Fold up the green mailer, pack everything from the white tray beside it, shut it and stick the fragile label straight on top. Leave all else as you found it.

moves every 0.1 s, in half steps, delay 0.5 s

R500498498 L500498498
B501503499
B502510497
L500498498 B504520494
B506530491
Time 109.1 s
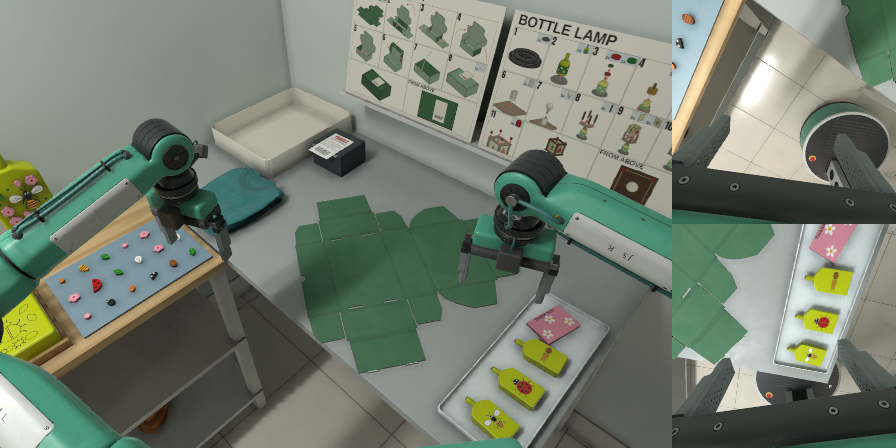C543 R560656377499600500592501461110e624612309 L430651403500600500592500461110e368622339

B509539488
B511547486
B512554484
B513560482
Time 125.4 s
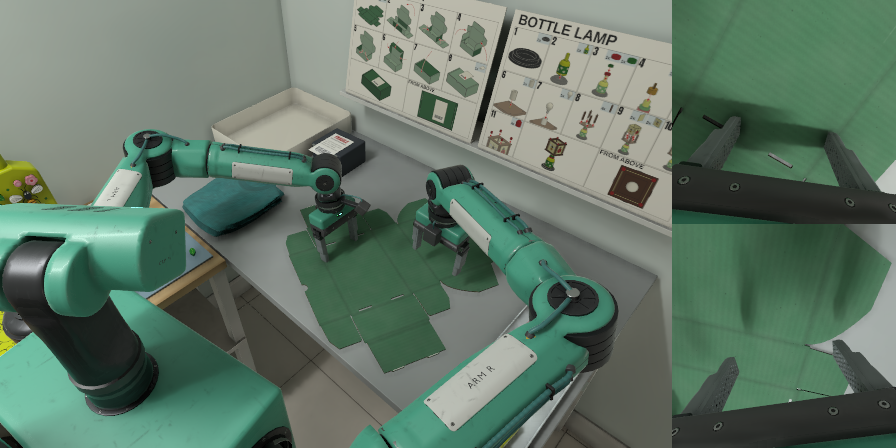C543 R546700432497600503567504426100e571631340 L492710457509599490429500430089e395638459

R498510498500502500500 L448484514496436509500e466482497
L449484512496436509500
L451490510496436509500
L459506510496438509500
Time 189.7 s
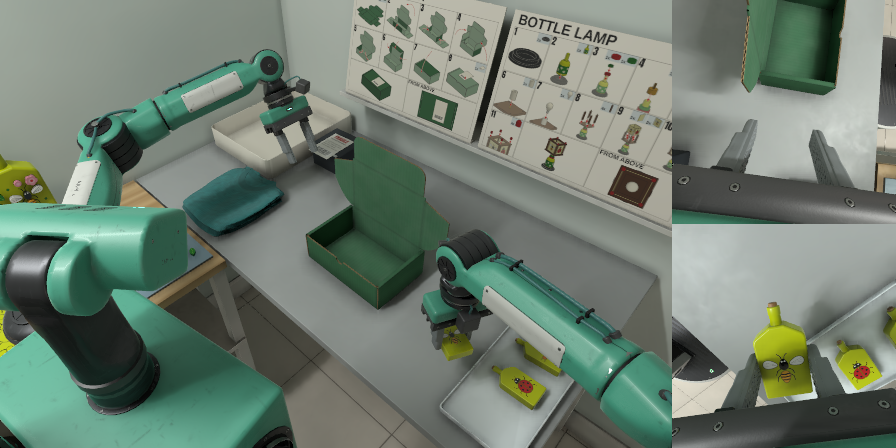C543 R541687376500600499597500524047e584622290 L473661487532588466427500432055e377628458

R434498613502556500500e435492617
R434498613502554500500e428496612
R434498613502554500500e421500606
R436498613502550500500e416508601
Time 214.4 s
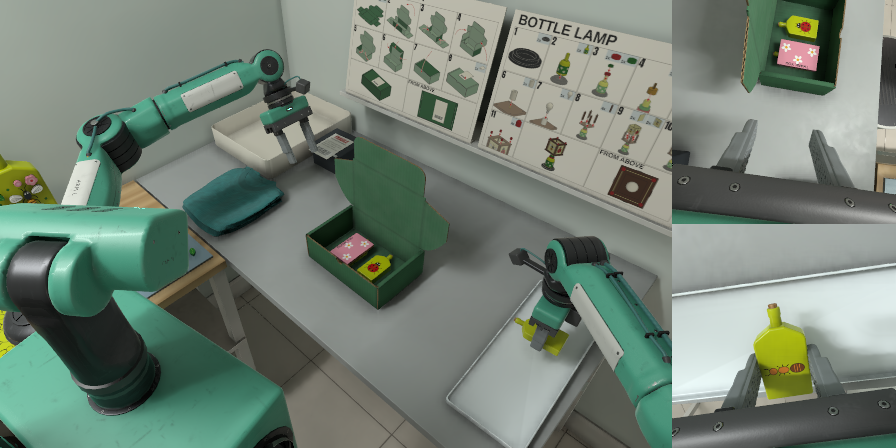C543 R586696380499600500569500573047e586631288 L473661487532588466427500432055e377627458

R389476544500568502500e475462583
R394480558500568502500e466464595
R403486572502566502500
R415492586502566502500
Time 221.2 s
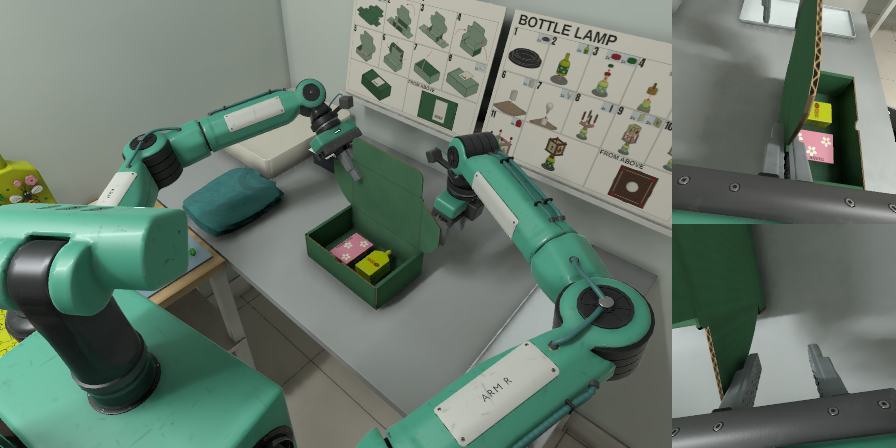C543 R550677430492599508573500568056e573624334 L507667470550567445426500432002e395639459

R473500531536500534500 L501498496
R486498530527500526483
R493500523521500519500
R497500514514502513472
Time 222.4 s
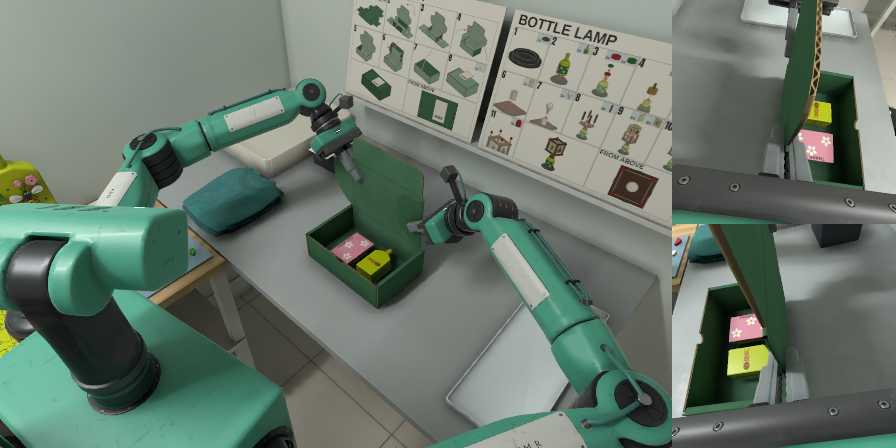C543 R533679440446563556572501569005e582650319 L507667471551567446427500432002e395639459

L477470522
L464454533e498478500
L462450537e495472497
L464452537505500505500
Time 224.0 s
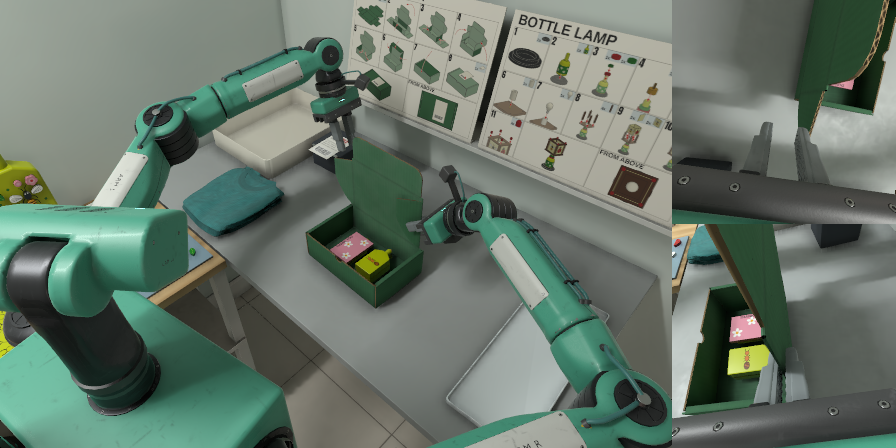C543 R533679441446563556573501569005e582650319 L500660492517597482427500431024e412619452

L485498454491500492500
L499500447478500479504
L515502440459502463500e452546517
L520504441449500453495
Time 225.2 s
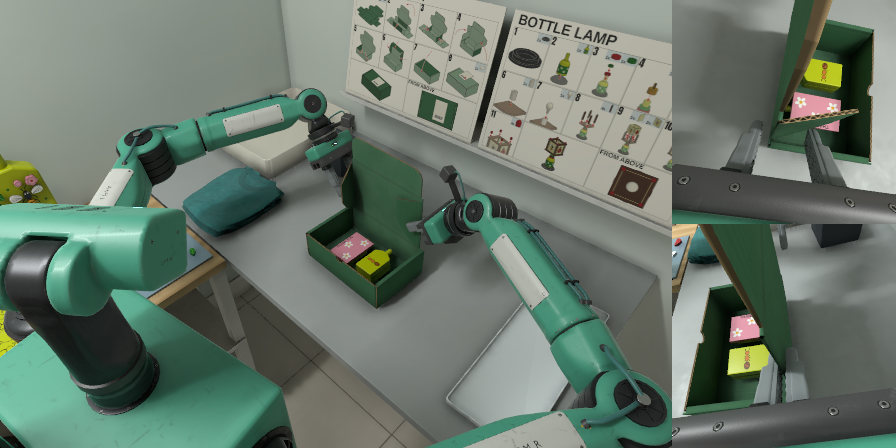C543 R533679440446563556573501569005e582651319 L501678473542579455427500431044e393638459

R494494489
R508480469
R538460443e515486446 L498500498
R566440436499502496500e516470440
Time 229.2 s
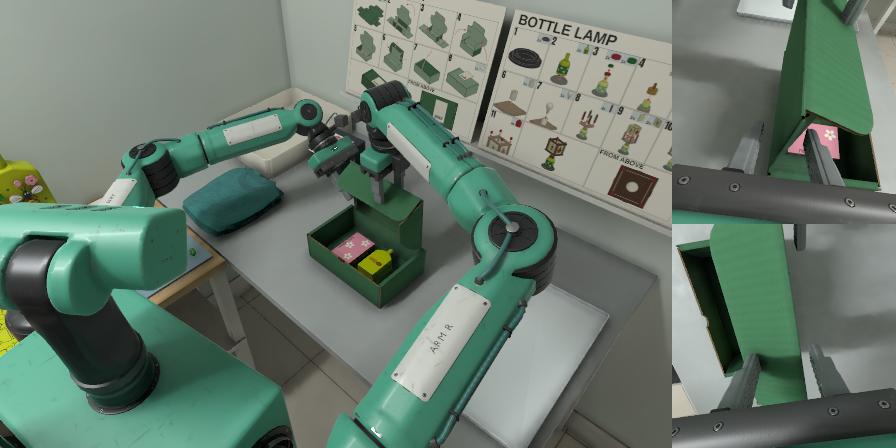C543 R521661447506600505571492570052e552613357 L504677470553563444427501432044e391645459

R458532457513500488500 L548586467509498508500
R458540457513500486497 L533584450509498508500
R461546459513500486500 L521566447509498506500
R467550464513500488500 L515546458507500506500
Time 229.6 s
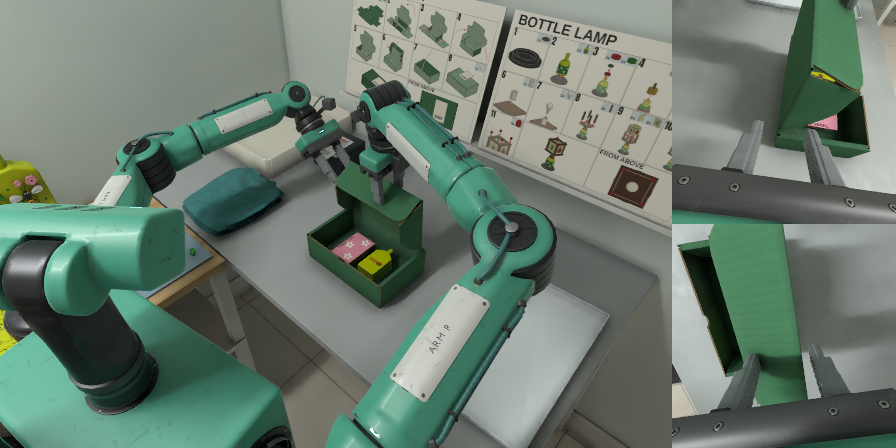C543 R521661446506600506571492570049e552613357 L497674483551568448428500431035e392643459

R474550470510500490497e502504498 L507524477504500503500
R480546478510500492500 L502508490e502502498
R487536485507500493500 Le502498498
R492526490505500495500
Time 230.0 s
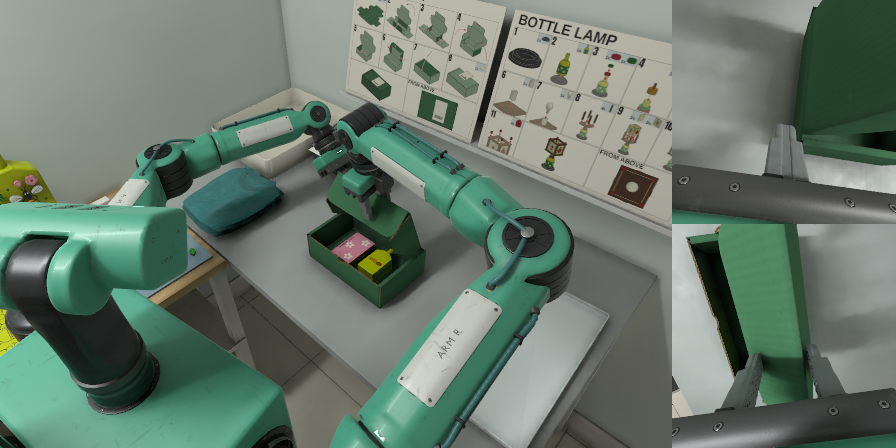C543 R513666439514598514570481569047e555611353 L506690480547574452428500430000e400647458

R497516495
hold
R502504500
hold
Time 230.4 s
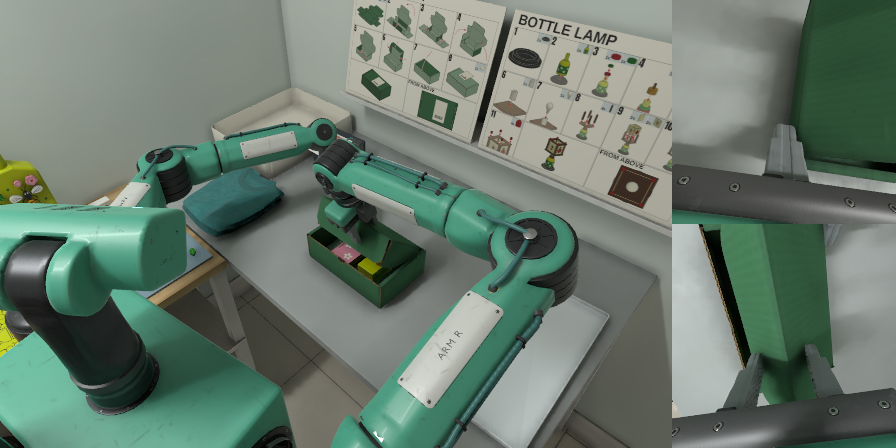C543 R507676433522595522568469566045e556611352 L508696475545577454429500430000e399649459

R502504500
R502512502500500498500
R499520504503500496500
R498528502505500495500
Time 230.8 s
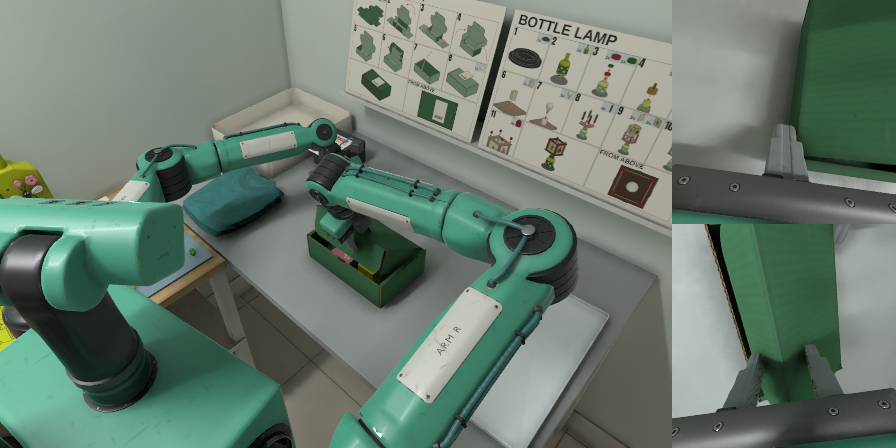C543 R506679432524594524567466565045e556611352 L508696474545577454428500430000e399648459

R496530497507500495500
R495530495507500493500
R496526497505500495500
R498522498505500497500
R498516498502500498511
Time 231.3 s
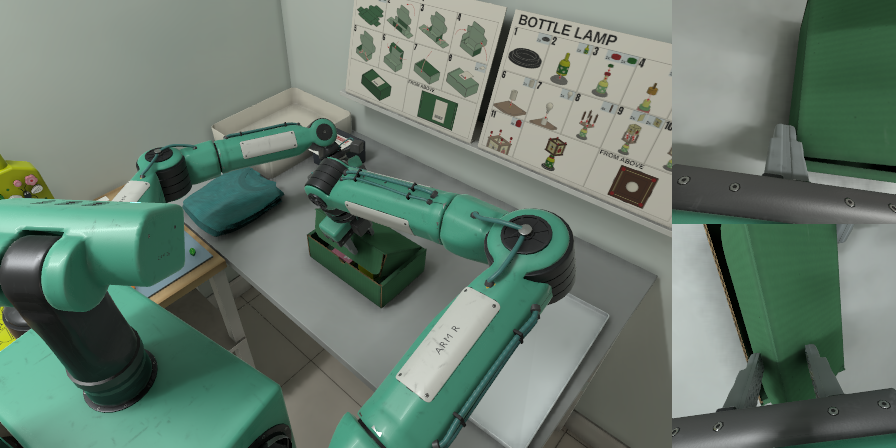C543 R506681432526593525567464565045e556611353 L508696474545577454428500430000e399648459

R486512487492500509500
R475508474479500520520
R473510472474500527500e510524500
R478514477474500529503
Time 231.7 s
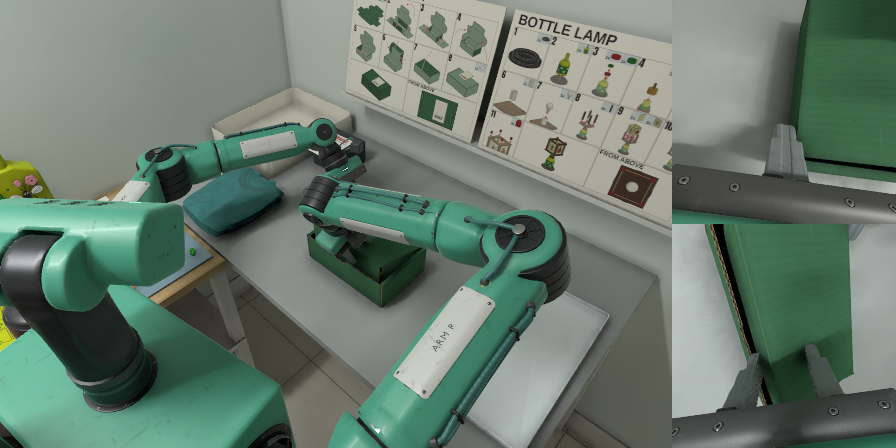C543 R504687431530591529565458564045e555613355 L508696474545577454428500430000e399648459

R485518485474500527500
R490520488477500524500
R493520493485500515500
R497518495
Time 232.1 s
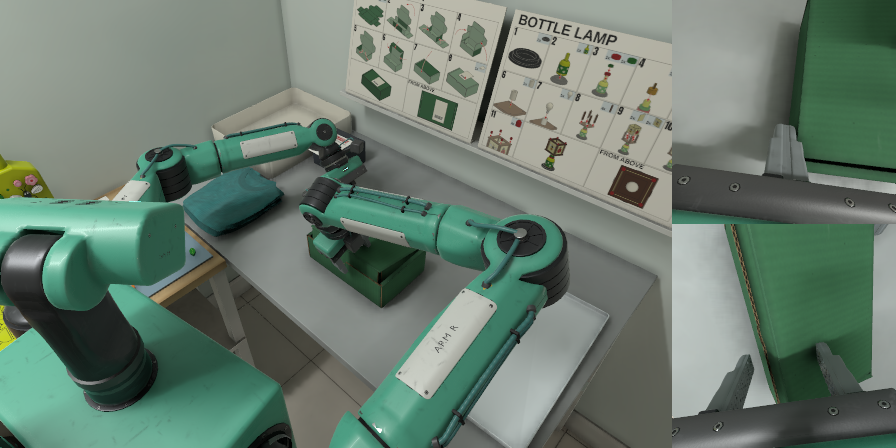C543 R501689428522595521568469567067e556616355 L508696474545577454428500430000e399648459

R498512498
hold
hold
R518466493 L490454516512496502500
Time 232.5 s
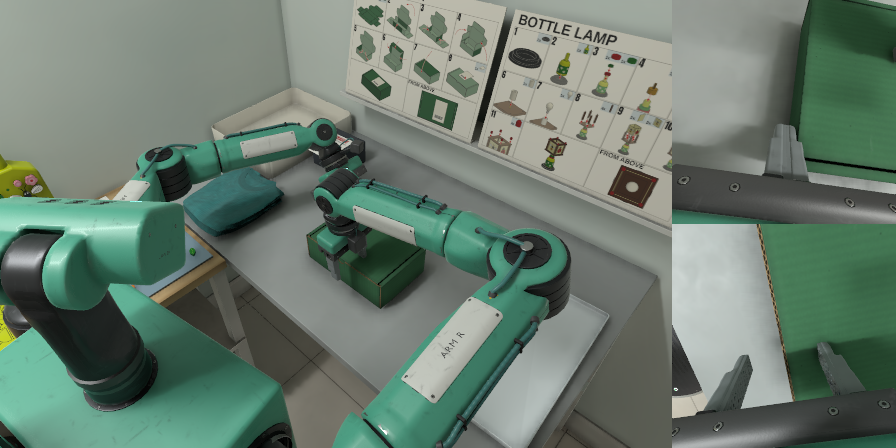C543 R498693425504600505571494570070e558622355 L508696474545577454428500430000e399648459

R543428489497500504460e521470466 L478408538528490504540
R581426484497502504460e538474447 L468380555546482505500
R611458478497502504460e550496435 L463392562559478510500
R629484478497500504460e553510431 L454416584565476511500
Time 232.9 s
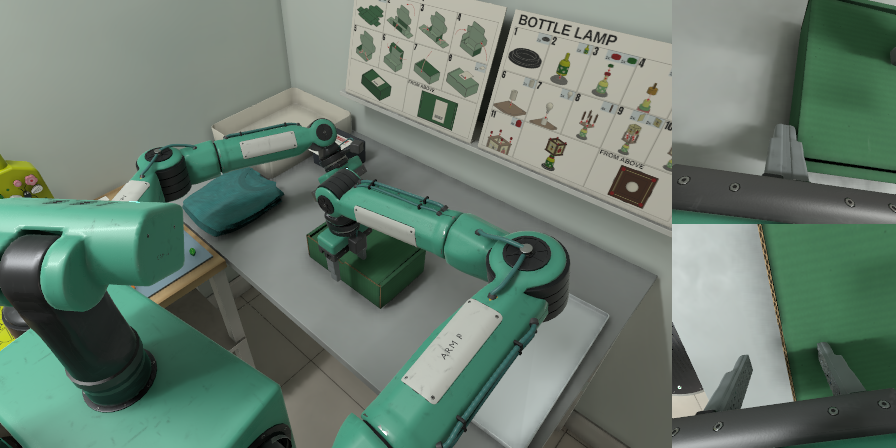C543 R498694425504600504571494570070e558623356 L508696474545577454428500430000e399648459

R633490479e549512431 L444444603567476512500
R629490480498500502500e542514437 L436484613567476512500
R625490479e534512444 L433516615567476512500
R604492483498502502500e523510458 L434546613567476512500
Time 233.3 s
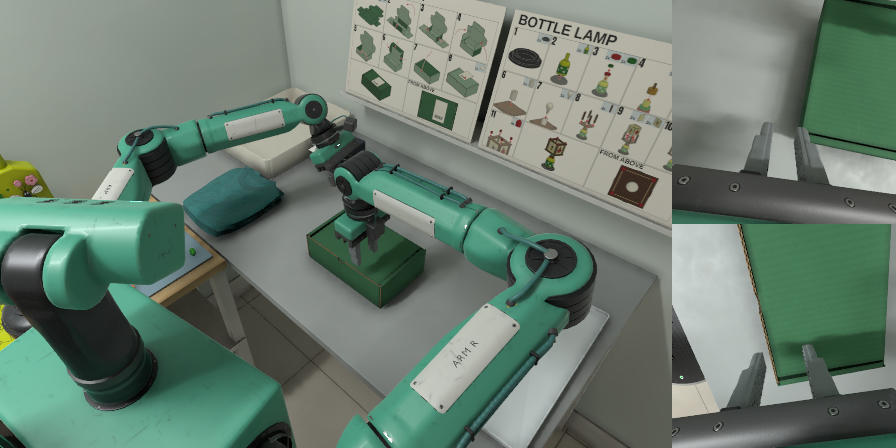C543 R510683423502600502572497569029e562619349 L503679483545586478435515426034e393637459

R574494487 L440558604565476511500
R538494492 L451554580553480509500
L466540554540486506500
L480522528522492503500e509512504
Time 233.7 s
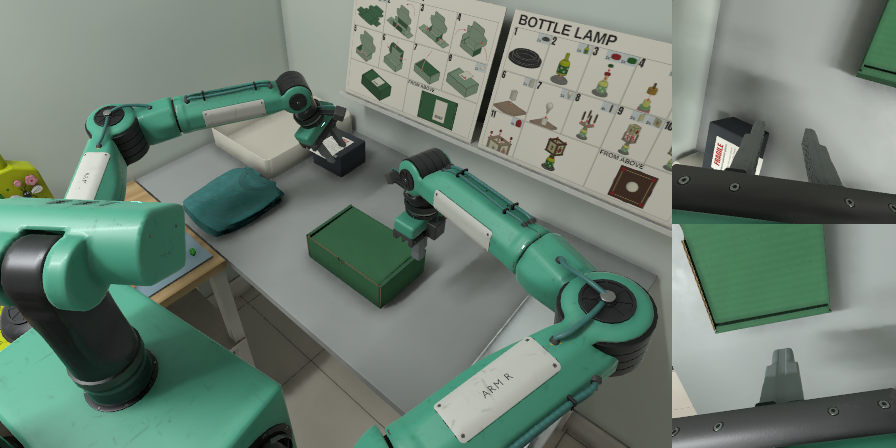C543 R537680419500600501572500570000e573621334 L491670505537588528445545430040e384622457

Le508504502
L498498498502500500500
hold
hold
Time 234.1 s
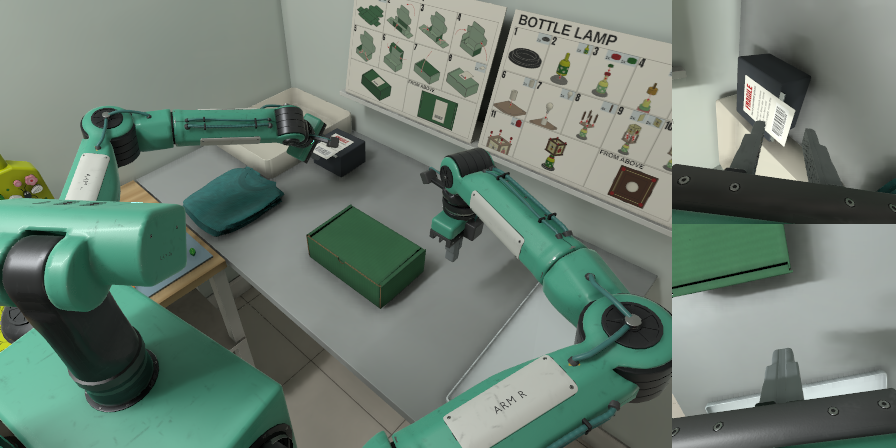C543 R551680416499600500572501569000e577622327 L480681525524571566450568446040e379623457

hold
R498498500
hold
hold
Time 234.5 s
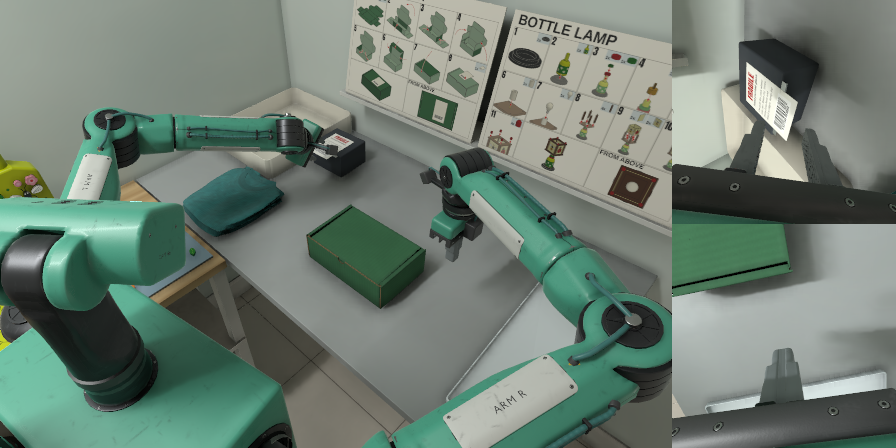C543 R550680416499600500572501569000e577622327 L478682527522566571450571450040e380624457

hold
L503520525
L506540552
R500500500 L508548559
L511538547
L507522526
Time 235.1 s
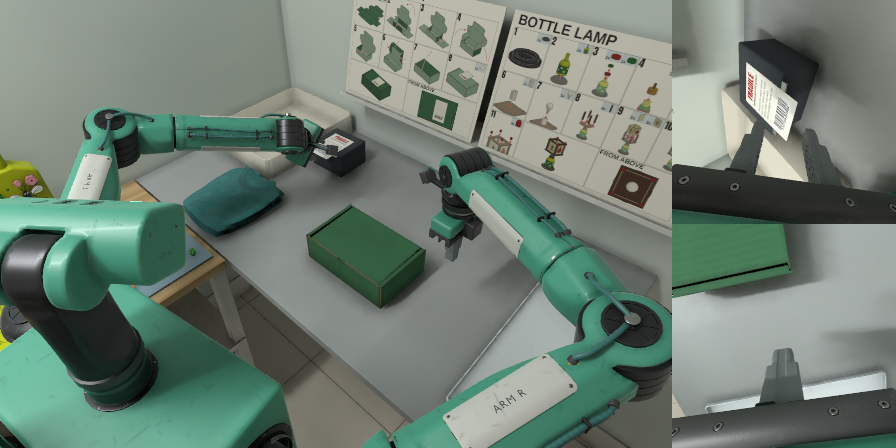C543 R550680417499600500572501569000e577622327 L478683527522566571450571450040e380624457

L502504509
L498480500
L498464498500500500460e503482496
L498470498
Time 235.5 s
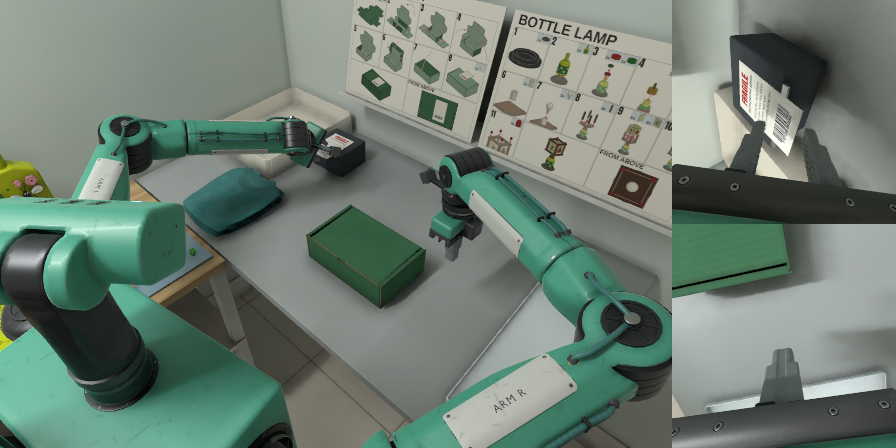C543 R550680417499600500572501569000e577622327 L480691537522567571450570449040e385629458

hold
hold
hold
hold
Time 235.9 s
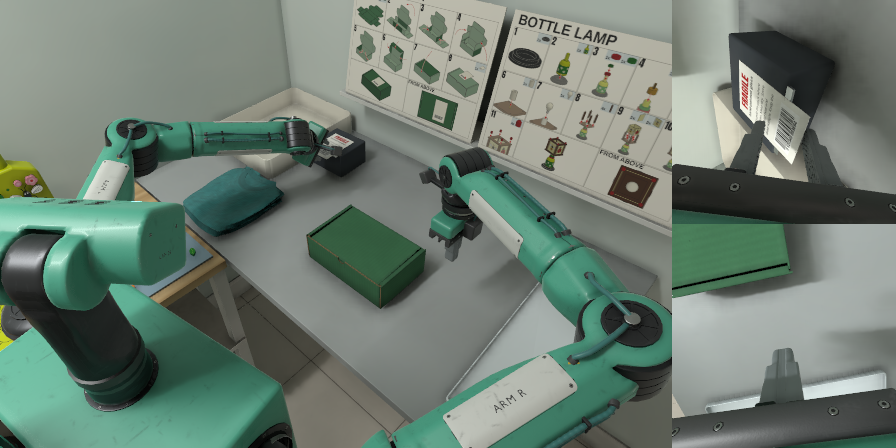C543 R550680417499600500572501569000e577622327 L480690539522566571450571450040e387631459

hold
L502492500
L504478503
L509458506
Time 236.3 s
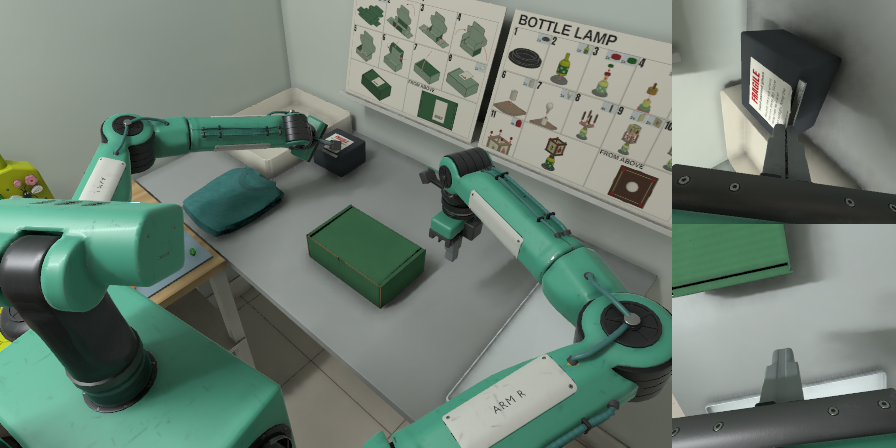C543 R550680417499600500572501569000e577622327 L480687539522566571450571450000e387628458

L511444504
L515416497
L520398482e517456489
L528418443e509454488
L532454403e502464490
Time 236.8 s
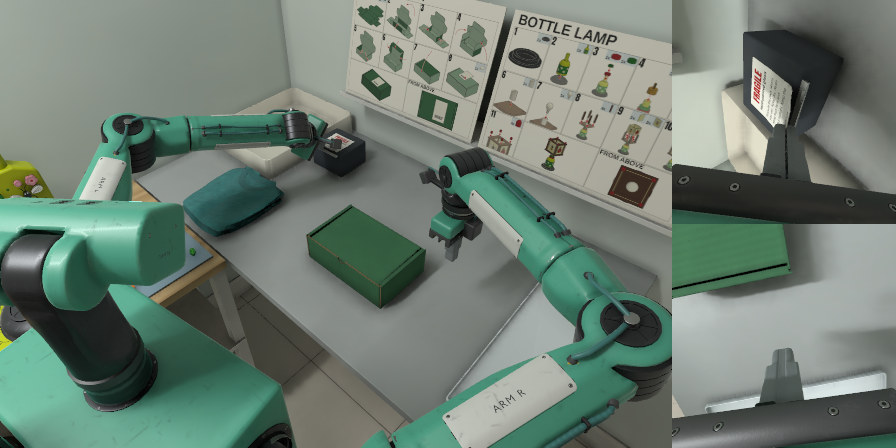C543 R550680417499600500572501569000e577622327 L480685540522567571450571449000e387627458

L533482382e502472492
L533492378e508476491
L534498376e516482493
L534498376e522482492
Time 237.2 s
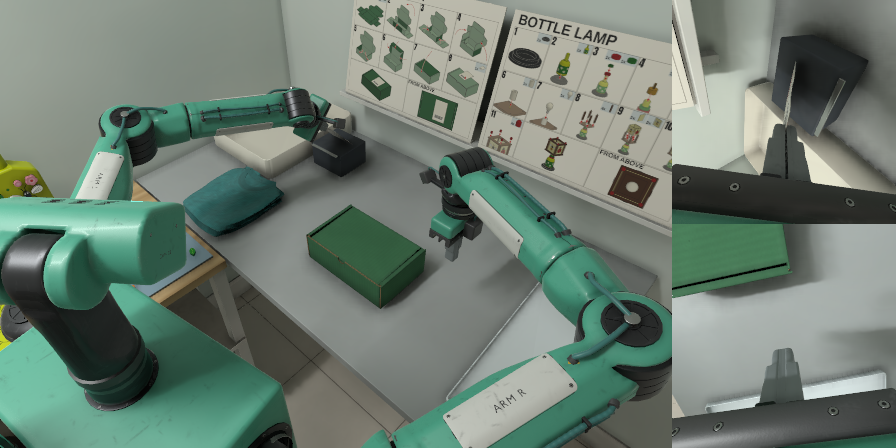C543 R550680417499600500572501569000e577622327 L484670539522567571451571449000e389621457

L534496376500502500500e531478490
L532498376e537480489
L532500376e545482489
L534498376e554482487
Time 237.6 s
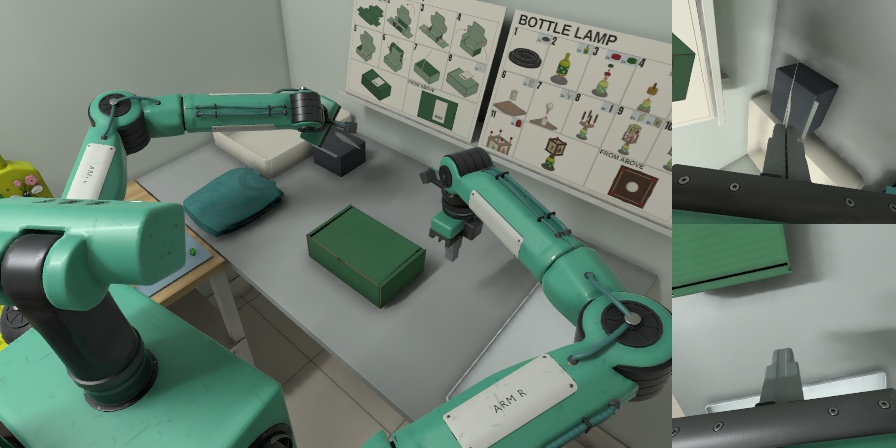C543 R550680417499600500572501569000e577622327 L491663517523566571451571450000e388613455

L534498376e559482484
L534498376e565484481
L532500376e568484477
L531504380e573488474
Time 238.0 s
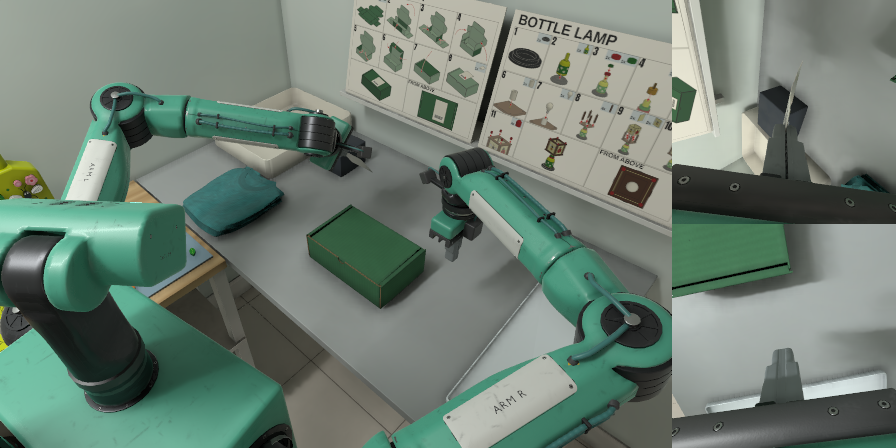C543 R550680417499600500572501569000e577622327 L498663492523566571450571450000e393609453

L526528393e572502478
L516554411e566518485
L491568435
L471566453
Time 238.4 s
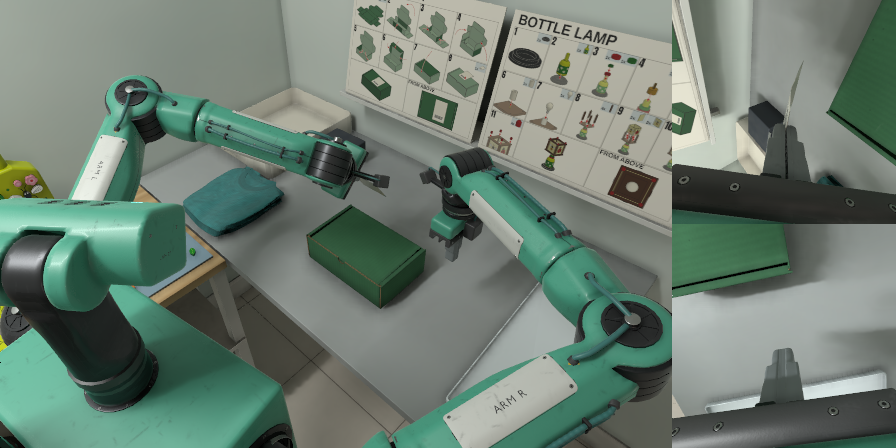C543 R550680417499600500572501569000e577622327 L505663466523566571450571450000e404604449

L464560468
L470556475
L481546482
L488534487
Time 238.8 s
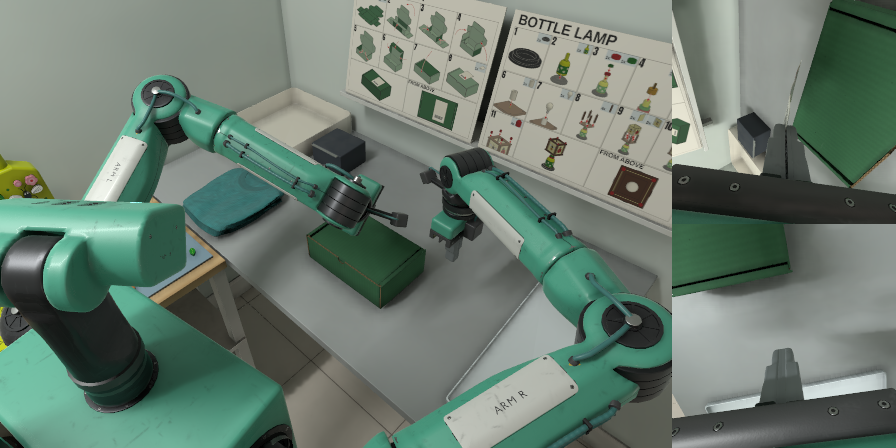C543 R550680416499600500572501569000e577622327 L511668444523566571450571450000e419603444

L493520494
L496512497
hold
hold
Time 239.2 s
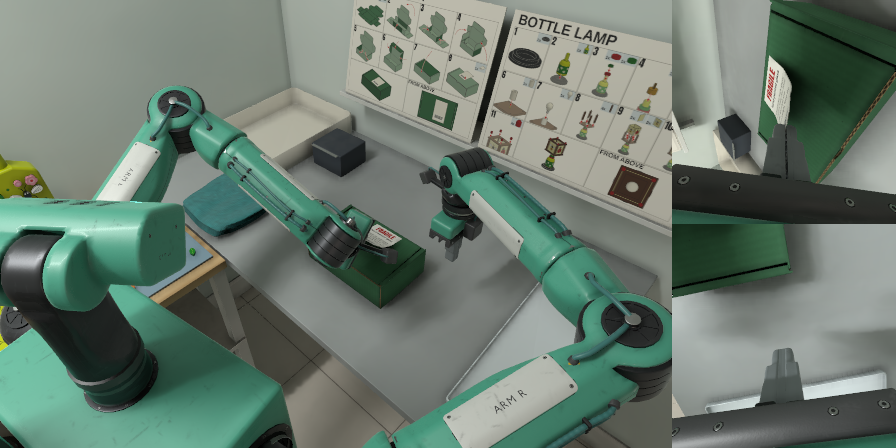C543 R550680417499600500572501569000e577622327 L505682436523566571450571450000e422609446

hold
R459504539500498500500
R419508575
R396510597e434502613
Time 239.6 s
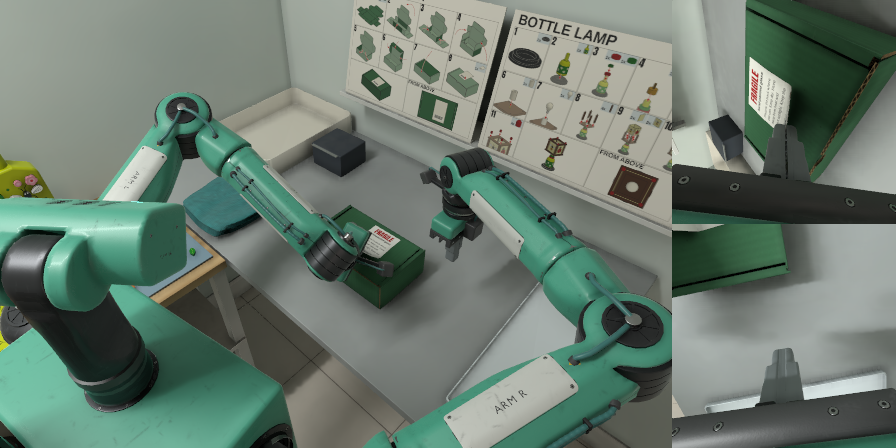C543 R550680416499600500572501569000e577622327 L504687434523566571450571450000e423612446

R399510595500498498500e427502607 Le500496498
R402516590e421508604
R408528581e424520592
R434542554502498500500e449528561
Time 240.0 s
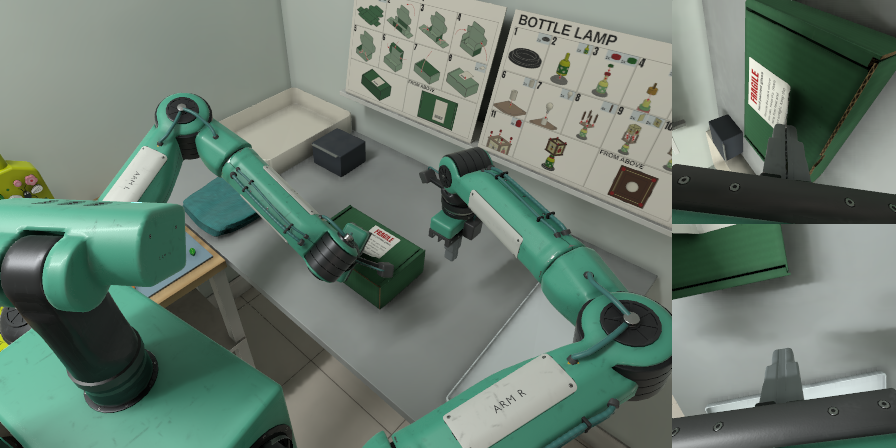C543 R548680419499600500572501569000e575622330 L504687434523566571450571450000e423613446

R463552523e475530534
R487544503
R496530499
R500518498
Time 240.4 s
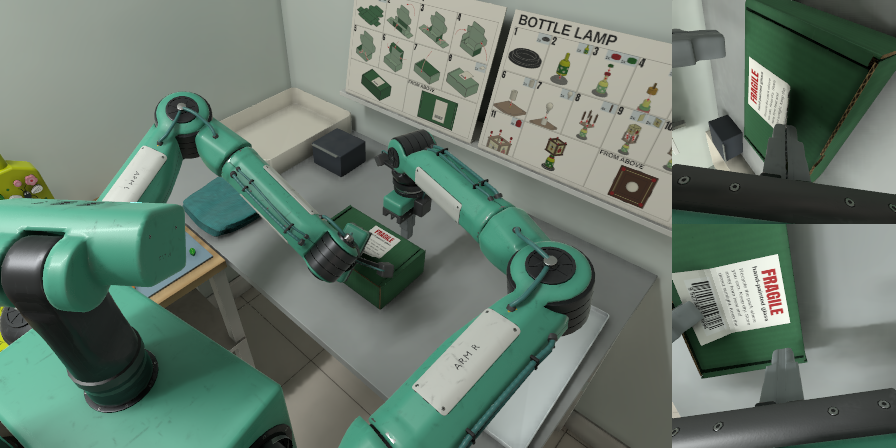C543 R528683439500600499571501570000e561623352 L504687434523566571450571450000e424612446

R500520498 L498500500500500502514
R500522498 L496498497
L493494493
L484490480
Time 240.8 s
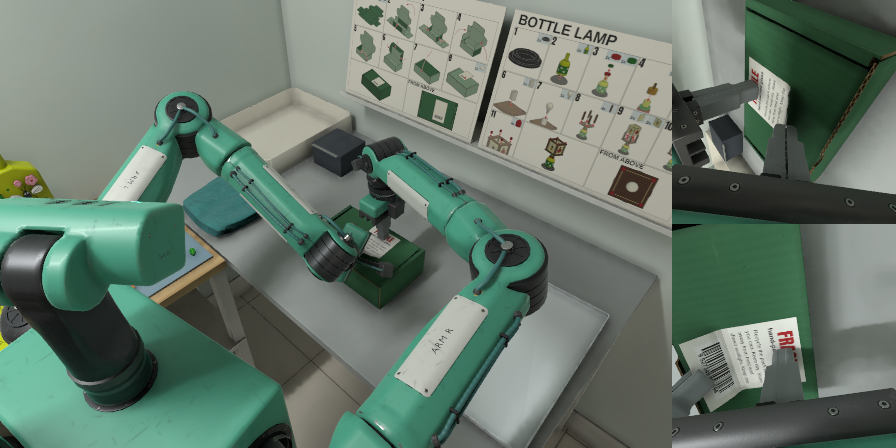C543 R518692446500600500570500571000e554628361 L504687434523566571450571450000e423612446

L473486464
L465478444
R500518498 L461466422
R500500498 L458454406e524466472
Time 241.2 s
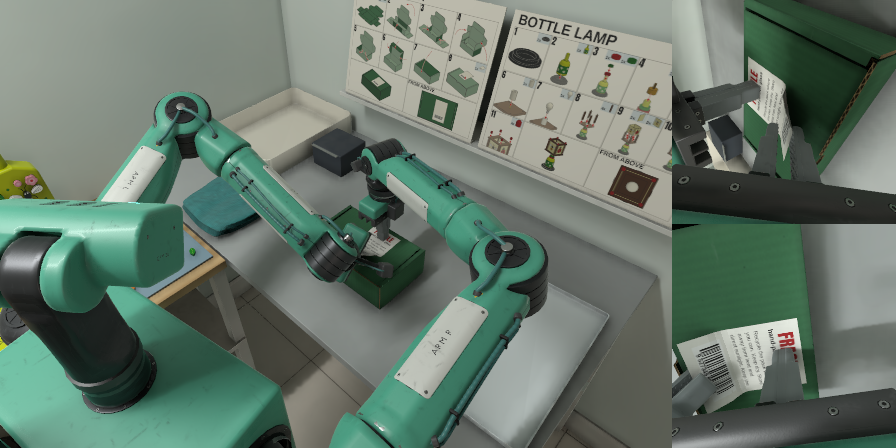C543 R518692446500600500571500571000e554628361 L504688434523566571450571450013e423612446

R497478495500500502528 L461450400500500500540e533446458
R478460477 L468456416500500500540e529446457
R458452455 L478468440500500500537e520452461
R450478447 L488484469e511472476
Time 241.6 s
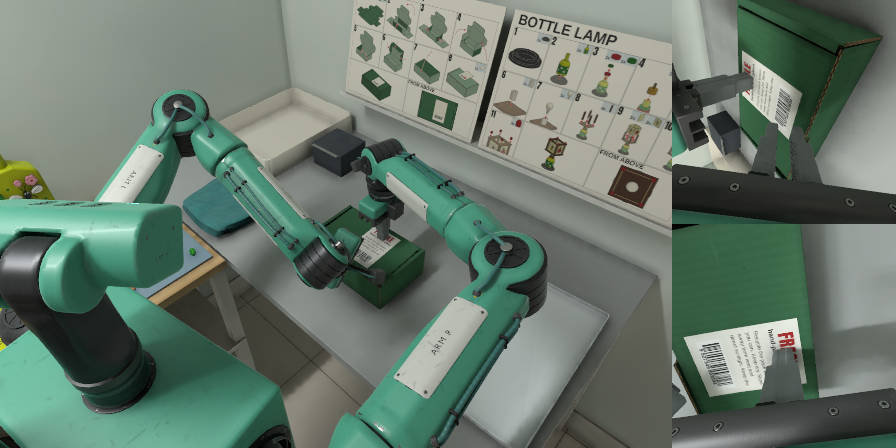C543 R518692446500600500571500571000e554628361 L499685427523566571450571450014e424610445

R456504454 L496492489
R473530474498500502500
R490542490495500503500
R498538498
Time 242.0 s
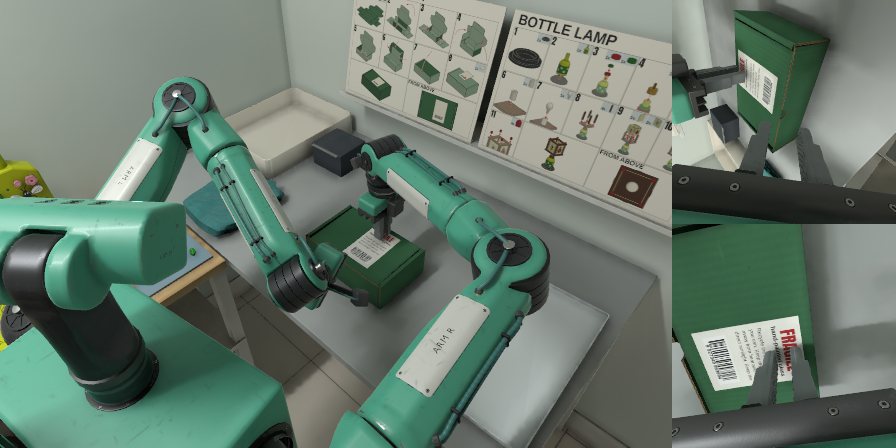C543 R517689445499600500571501571025e554626360 L491676408524566571450571450039e429600438

R498526498
R498518498
R498520498
R498522498
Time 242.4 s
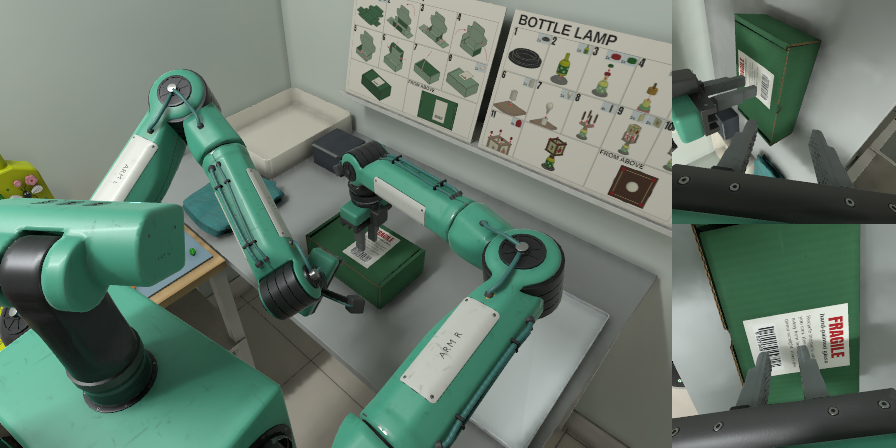C543 R508688436499600500570500571028e557624357 L490674404524567571450571450054e430596435

R498522498500500502500
R498520498505500495500e500498498
R498520498513500488500
R498520498510500490500
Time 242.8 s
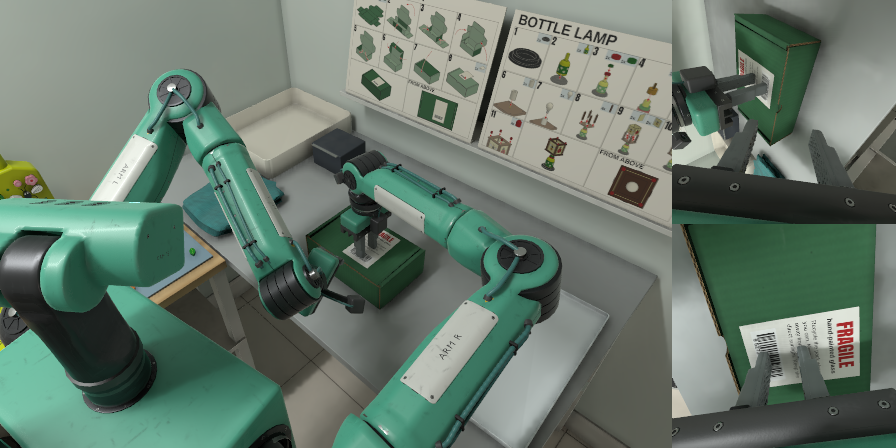C543 R508692436499600499571501571028e557627358 L490673404524567571450571450054e430596435

hold
hold
hold
hold
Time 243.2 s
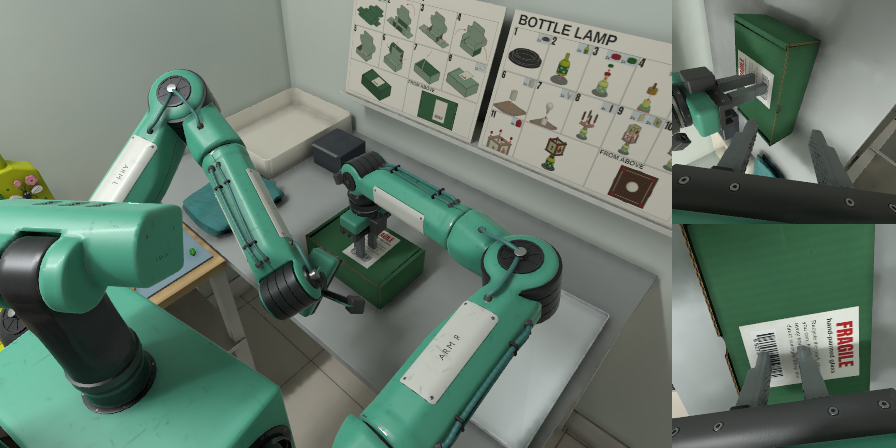C543 R508693436501600502571498571028e557626358 L490674404524567571450571450054e430597435

R504474493
R511430486500500500540
R531402468502500498540e523450458 L498498498
R550410445502500498538e537452438
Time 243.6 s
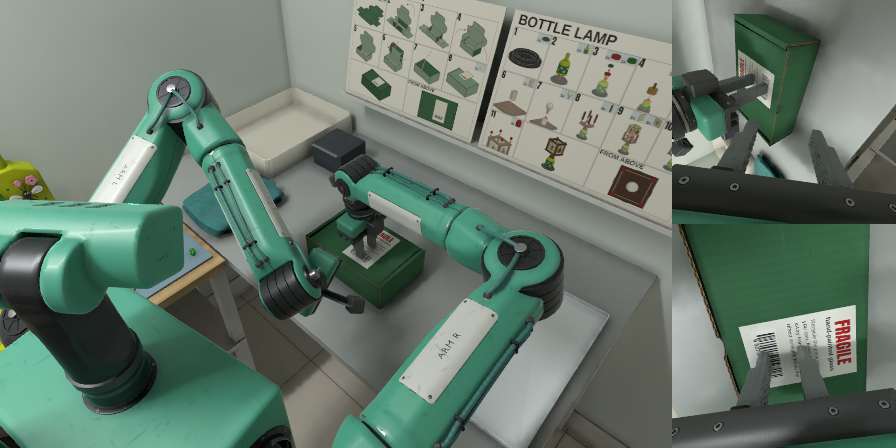C543 R508692436505600506570492570028e557624357 L490674404524567571450571450054e430597435

R565426432e548466424
R570442431e549480420
R559456441e540490433
R542468456e527492450
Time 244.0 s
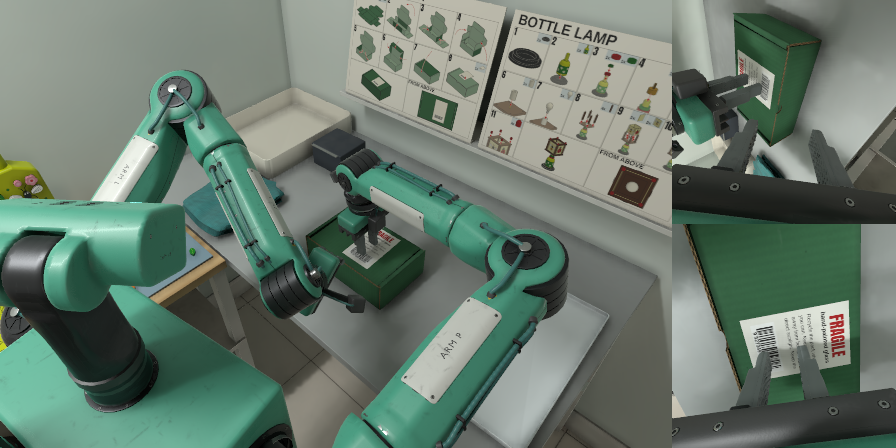C543 R509687435505600505571493570032e558622355 L490674405523567571450571450054e430597435

R521484476
R506494491
R498498500498500500500
R498498500
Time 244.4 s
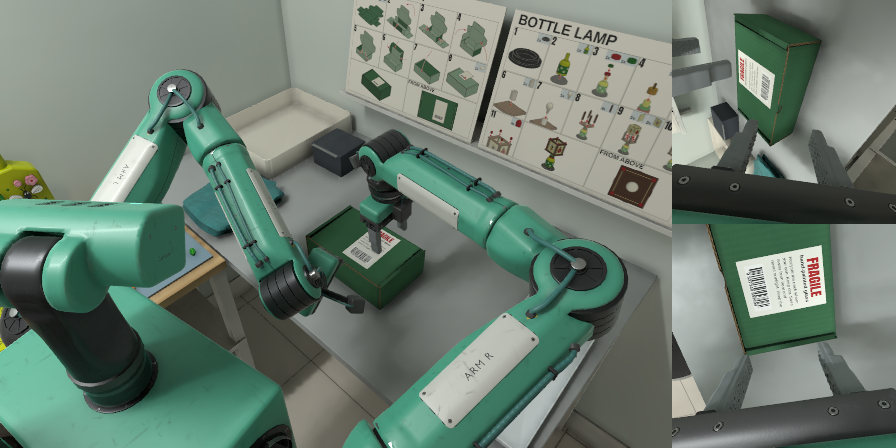C543 R522671422506600507571491570070e567613340 L490674404524567571450571450054e430597435

hold
hold
hold
hold
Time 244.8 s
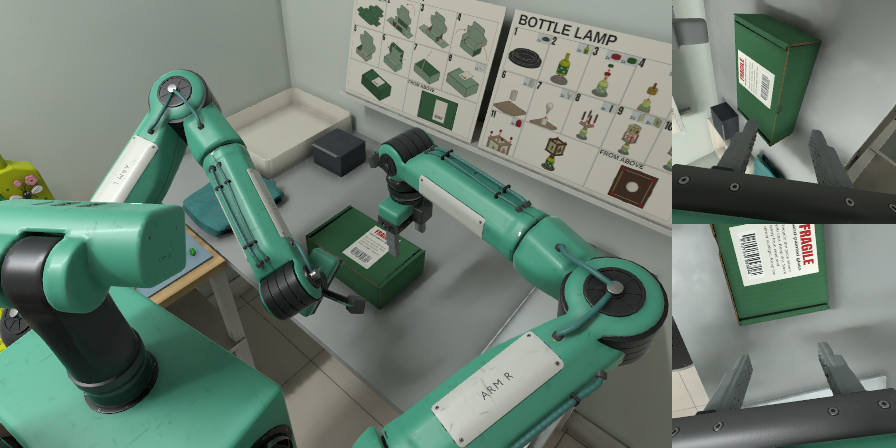C543 R528667416506600507570491570070e571612332 L490674404523567571450571450054e430597435

hold
hold
hold
hold
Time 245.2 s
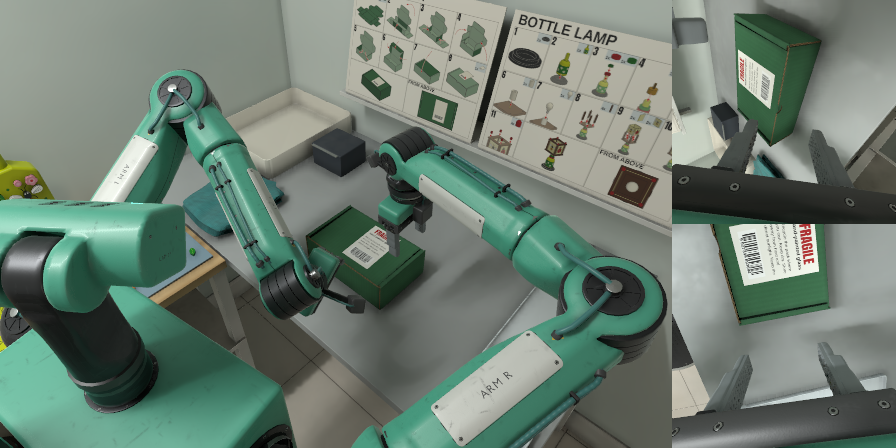C543 R528667416506600506570492571070e571612333 L490674404523567571450571450054e430597435

hold
hold
hold
hold
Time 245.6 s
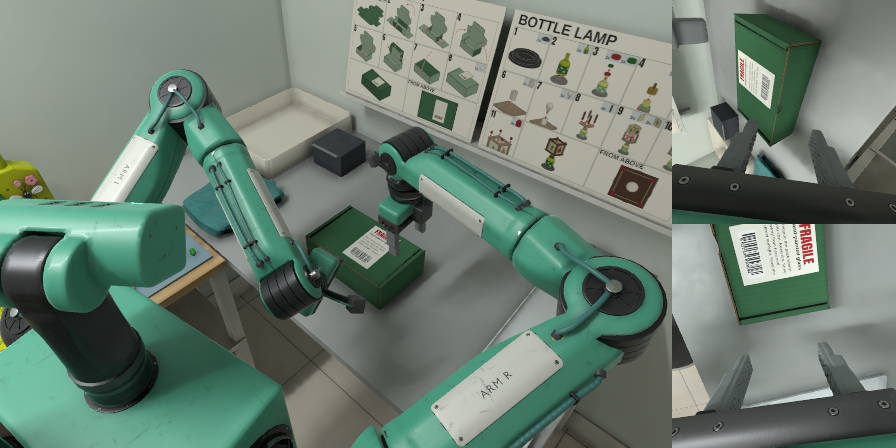C543 R528667416506600506570492570070e571612333 L490674404523567571450571450054e430597435

hold
hold
hold
hold
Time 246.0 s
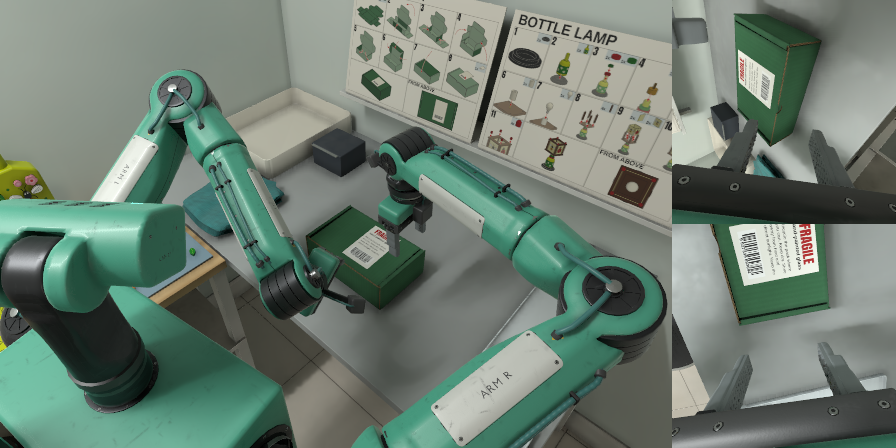C543 R528667416506600506570492570070e571612333 L490674404523567571450571450054e430597435

done
